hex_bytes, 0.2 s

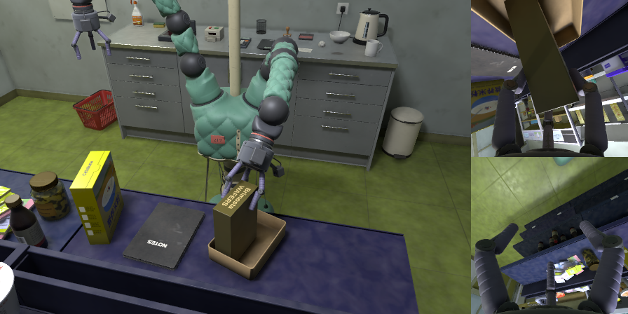R -509 421 1244, 0 100 0, 98 0 -18, 102. L -1 592 655, -38 70 -60, 84 0 -54, 70. Camera 743, -1 57 82, 100 1 0

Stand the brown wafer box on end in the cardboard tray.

7F77FF8038008008000007FF804805800800800580
